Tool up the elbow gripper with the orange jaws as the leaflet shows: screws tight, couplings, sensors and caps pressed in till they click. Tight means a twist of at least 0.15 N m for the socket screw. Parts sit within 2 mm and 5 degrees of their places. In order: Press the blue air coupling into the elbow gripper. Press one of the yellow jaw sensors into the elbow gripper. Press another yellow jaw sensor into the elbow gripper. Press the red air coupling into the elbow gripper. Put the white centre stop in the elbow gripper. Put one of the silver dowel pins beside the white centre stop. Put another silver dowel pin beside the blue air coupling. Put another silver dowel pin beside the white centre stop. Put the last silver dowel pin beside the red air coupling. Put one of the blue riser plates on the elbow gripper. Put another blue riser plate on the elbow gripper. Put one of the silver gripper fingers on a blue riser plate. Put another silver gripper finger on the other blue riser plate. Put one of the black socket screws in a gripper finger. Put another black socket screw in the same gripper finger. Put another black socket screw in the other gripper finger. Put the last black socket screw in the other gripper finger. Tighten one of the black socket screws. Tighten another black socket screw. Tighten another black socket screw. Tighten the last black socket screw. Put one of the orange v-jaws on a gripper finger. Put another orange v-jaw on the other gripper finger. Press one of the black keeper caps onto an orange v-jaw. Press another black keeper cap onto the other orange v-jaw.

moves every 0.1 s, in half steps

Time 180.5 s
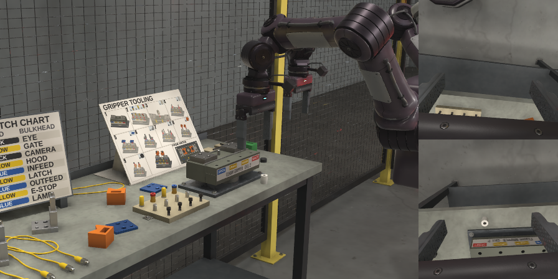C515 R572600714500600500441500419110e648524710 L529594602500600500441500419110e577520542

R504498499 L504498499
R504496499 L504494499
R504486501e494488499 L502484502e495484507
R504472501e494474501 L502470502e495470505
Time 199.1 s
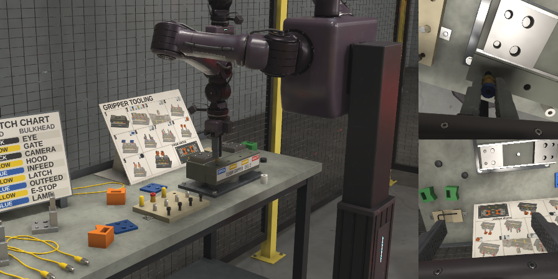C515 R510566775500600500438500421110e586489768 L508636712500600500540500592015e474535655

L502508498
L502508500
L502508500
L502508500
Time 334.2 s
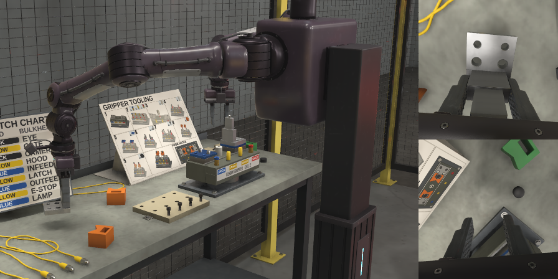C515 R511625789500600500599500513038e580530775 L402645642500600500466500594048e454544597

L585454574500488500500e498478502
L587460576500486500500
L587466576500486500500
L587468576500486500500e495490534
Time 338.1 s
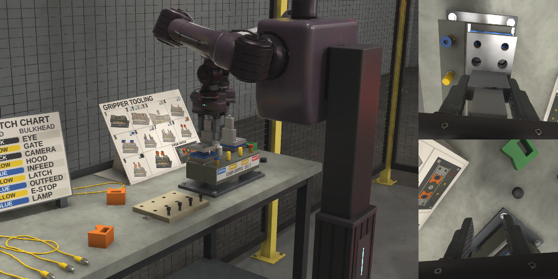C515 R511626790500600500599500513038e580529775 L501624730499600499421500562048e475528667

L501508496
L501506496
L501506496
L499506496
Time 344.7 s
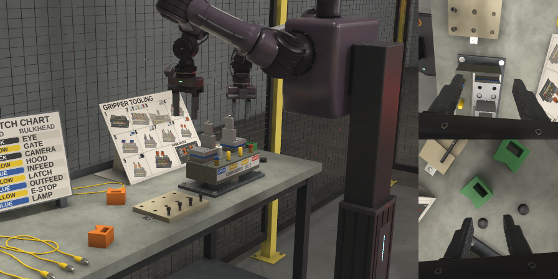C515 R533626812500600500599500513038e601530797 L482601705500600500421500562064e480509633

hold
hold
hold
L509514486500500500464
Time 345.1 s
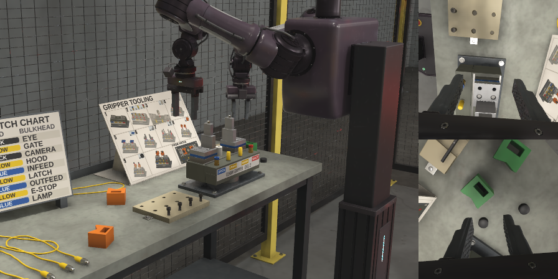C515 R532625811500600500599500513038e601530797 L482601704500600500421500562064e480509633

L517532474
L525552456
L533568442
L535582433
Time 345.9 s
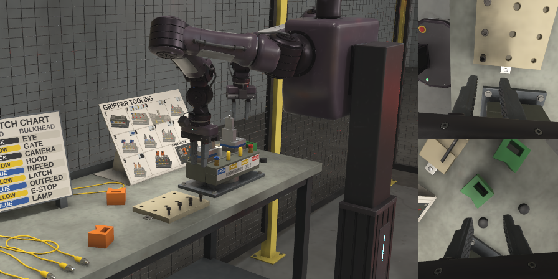C515 R532625811500600500599500513038e601530797 L494633683500600500421500561028e475530620

L512572481e493560497
L506554491
L504536497
L502518498
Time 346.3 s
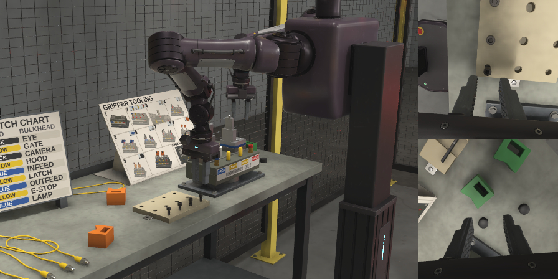C515 R532626812500600500599500513038e601530797 L495647681500600500421500561028e474540620

hold
L502498498
hold
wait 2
L502498502
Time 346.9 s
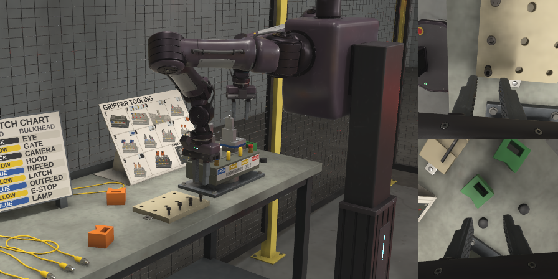C515 R532625812500600500599500513038e601530797 L495647680500600500421500561028e474540620

hold
hold
hold
L502514498
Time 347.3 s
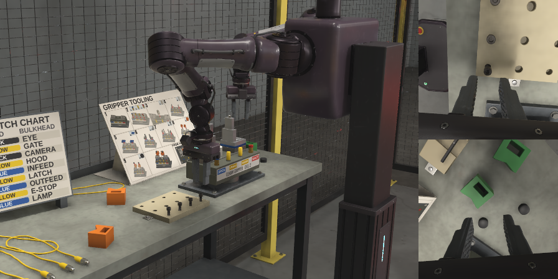C515 R532625812500600500599500513038e601530797 L495647681500600500421500561028e474540620

L502530498
Re494502499 L502538498e497534507
L502538498e499532504
L501532496500500500500e500522508
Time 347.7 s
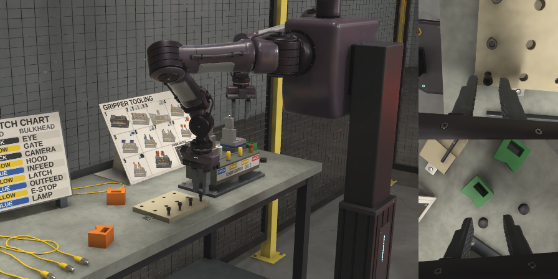C515 R532625812500600500599500513038e601530797 L495656680500600500421500561028e474545621

L502524498
L502512500
hold
hold
L502498498500500500472
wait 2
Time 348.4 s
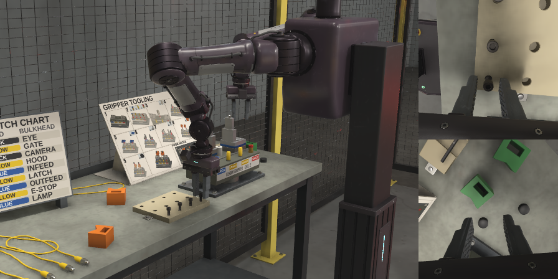C515 R532625812500600500599500513038e601530797 L495658680500600500421500561028e474547622

hold
hold
hold
hold
hold
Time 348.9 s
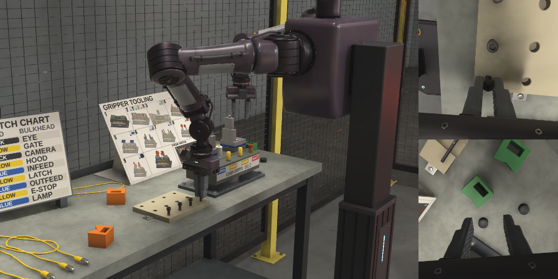C515 R532625812500600500599500513038e601530797 L495658680500600500421500561012e474547622

L502480500
L502456500
L504430501500502500500
L508410507500504500500
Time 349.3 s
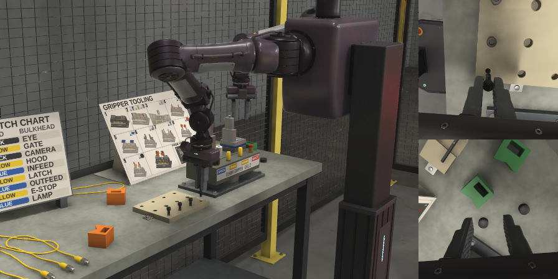C515 R532626812500600500599500513038e601530797 L495649681500600500421500562012e474543619

L516394517498504500500e499452506
L526388527498506500500e497444525
L538394543498506500500e496430548
L549404557500506498500e506410576
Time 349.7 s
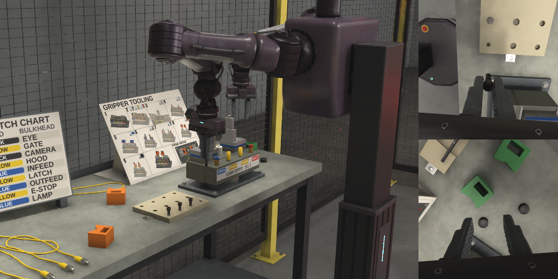C515 R532625811500600500599500513038e600529797 L500626687500600500424499565012e474531623

L561420569498508498500e510416596
L569434577498510500500e521424608
L569448588500508500500e527440611
L564456593502508498500e532462606
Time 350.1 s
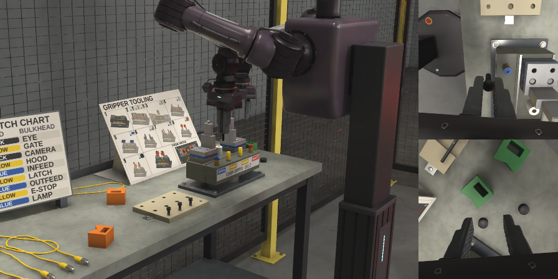C515 R532626812500600500599500513038e601530797 L514611704499600499428500569012e479514646

L555458599502508498500e535474599
L544458603502508500500
L529458608502508500500
L515460611500510500500
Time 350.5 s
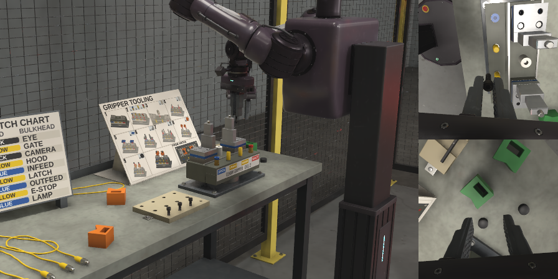C515 R532626812500600500599500513038e601530797 L524602728500600499432501574012e488509667

L505464611500508500500
L499474611502508500500
L495498601502506502500
L494526589502506502500
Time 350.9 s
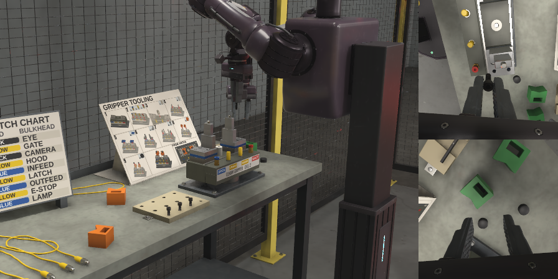C515 R532626812500600500599500513038e601530797 L525597753500600499437501578012e501509685

L494558569
L493580546502504502500
L495582524502504502500
L498572509
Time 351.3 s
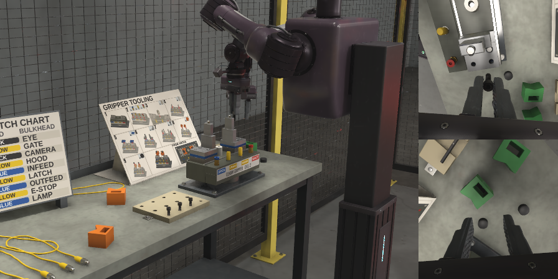C515 R532626812500600500599500513038e601530797 L524612765500600499440501580012e508519695

L498556498502502500500
L499538496
L499518496
hold
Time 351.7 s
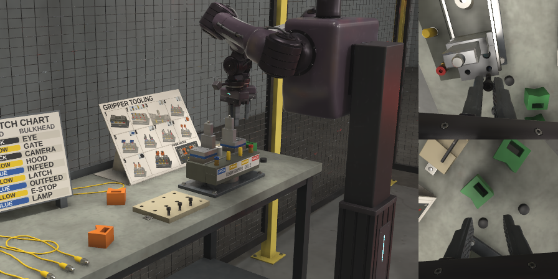C515 R532625812500600500599500513038e601530797 L524621766500600500441500580012e508524697

hold
hold
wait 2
L501500494
L500498492
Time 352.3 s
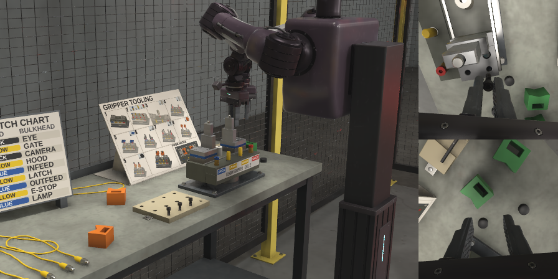C515 R532626812500600500599500513038e601530797 L524621766500600500441500580012e508524697

hold
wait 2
L499500496
L495500497
L496502499
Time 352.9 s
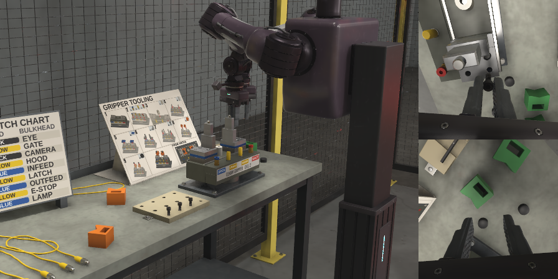C515 R532626812500600500599500513038e601530797 L523621765500600500441500580012e507524697

L498504498
L501508496
L501510496
L501510496
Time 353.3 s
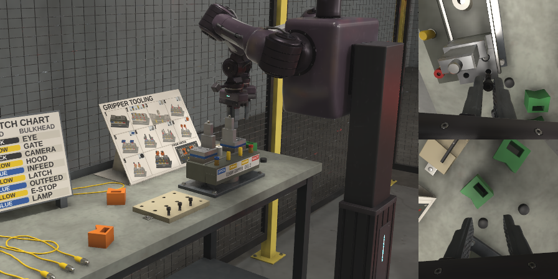C515 R532626812500600500599500513038e601530797 L523623766500600500441501580012e507526697

L499508496
L499508496
L499508496
L501508496
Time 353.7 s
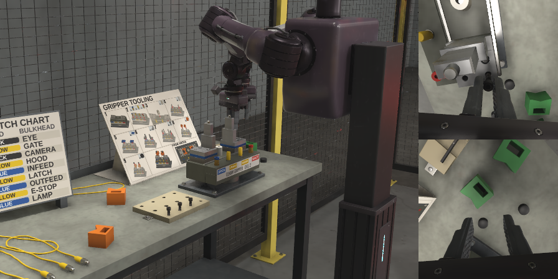C515 R532626812500600500599500513038e601530797 L523625766500600500441500580012e507527697

L501510496
L501510496
L502508498
L502508498
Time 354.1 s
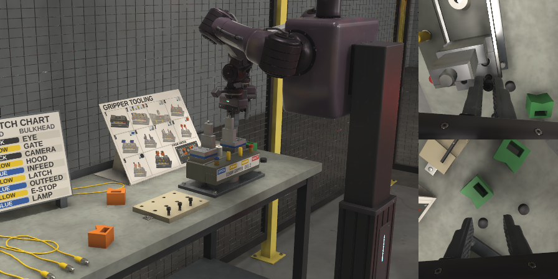C515 R532626812500600500599500513038e601530797 L523628766500600500441500580012e507528698

L499508496
L499510496
L501510496
L501508496
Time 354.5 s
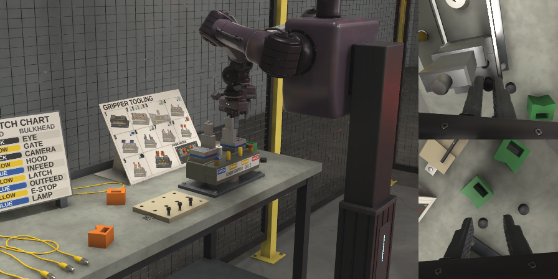C515 R532626812500600500599500513038e601530797 L523630766500600500441500580012e507530698

L499508496
L501506496
hold
hold
L500498498
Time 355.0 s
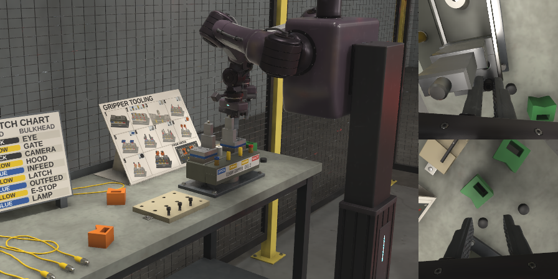C515 R532626812500600500599500513038e601530797 L523631766500600500441500580012e508531698

hold
hold
hold
L501498496
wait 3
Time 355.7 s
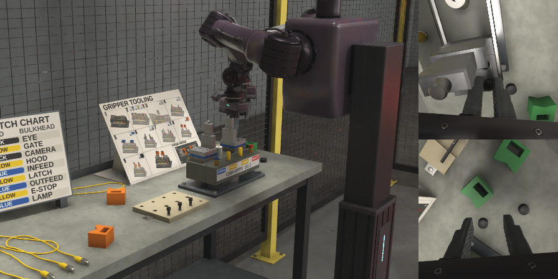C515 R532626812500600500599500513038e601530797 L523631766500600500441500580012e507531698

L501498496500500500510
L501498496500500500508
hold
hold
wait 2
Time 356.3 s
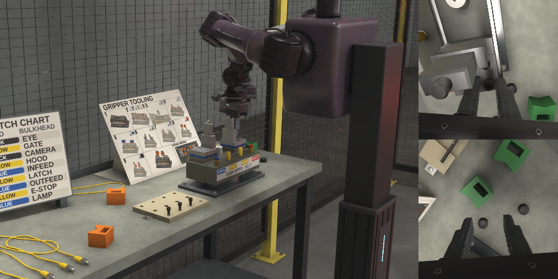C515 R532626812500600500599500513038e601530797 L523631765500600500441500580020e507530698

L500498498500500500508
L500488498
L501472496
L500446492
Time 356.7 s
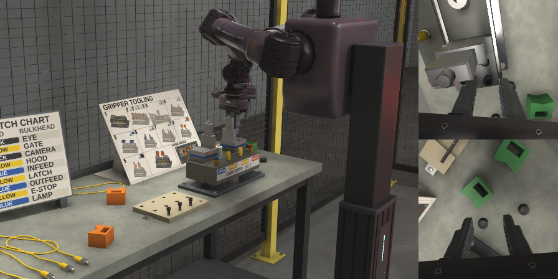C515 R532626812500600500599500513038e601530797 L523628766500600499441501580028e507529698

L501418487502498500500
L499404474502496500500
L498404453500494500500
L499420427500494498500e465442442
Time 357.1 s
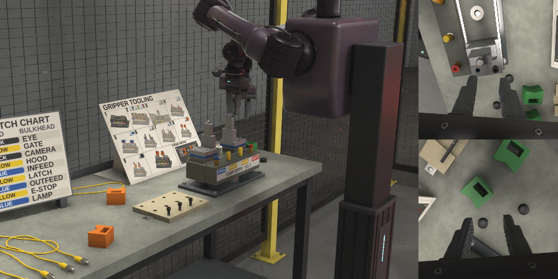C515 R532626812500600500599500513038e601530797 L523609760500600501438500579028e502518691

L498446404502494498500e457440423
L497476386502492498500e447464415
L497502376500492498500e442494416
L492520375500492498500e441510414
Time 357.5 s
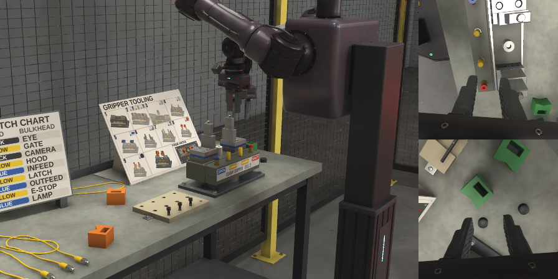C515 R532625812500600500599500513038e601530797 L521603734501600502434499575028e491509672

L487530378502492498500e446516409
L477532380502492498500e453520402
L467530382499492496500e461522392
L456530387499492496500e470526384
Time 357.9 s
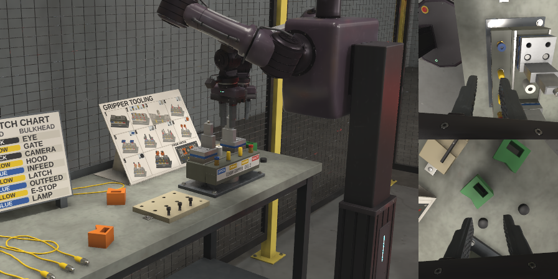C515 R532626812500600500599500513038e601530797 L515610708503600504429500571028e480513649

L445530391502492498500e480530375
L438530399502492500500e490538373
L430534402502492500500e502552373
L430544408500492498500
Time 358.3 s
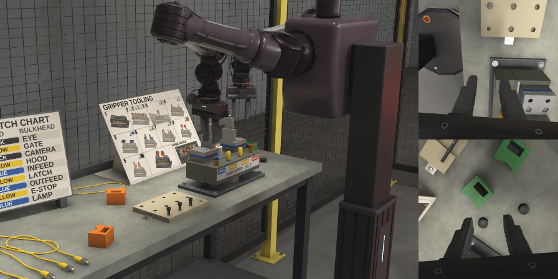C515 R532625811500600500599500513038e601530797 L500617687504600506425499566028e477522619

L433556416500492498500
L442570428500494500500
L455582442500494500500e517564443
L469582459500494500500e510556467
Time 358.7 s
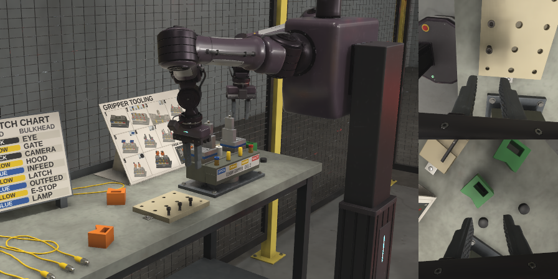C515 R532625811500600500599500513038e601530797 L489634672506600506422501562028e482535600

L483574477e500540492
L492558489500498502500e494524509
L499542496e493518508
L502524500
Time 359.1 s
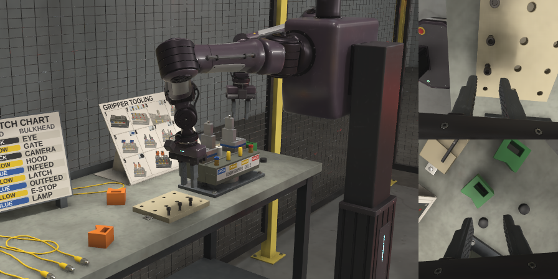C515 R532625812500600500599500513038e601530797 L487646670505600506421500561028e482542599

hold
hold
hold
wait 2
L502498502
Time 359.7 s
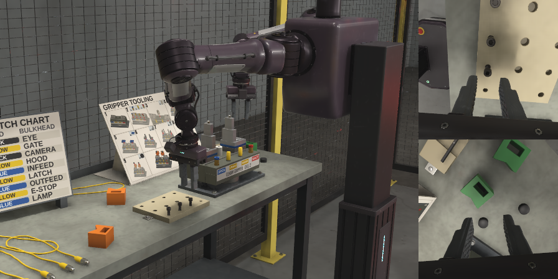C515 R532625811500600500599500513038e601530797 L487647670505600506421500561028e482543600

L503498504
hold
hold
L502502498
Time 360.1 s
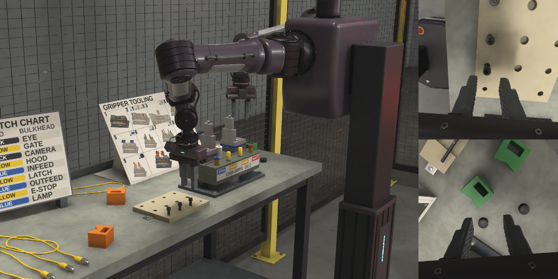C515 R532625811500600500599500513038e601530797 L487647670505600506421500561028e482543600

L504514497
L505528497502500500500
L506538499
L504540501
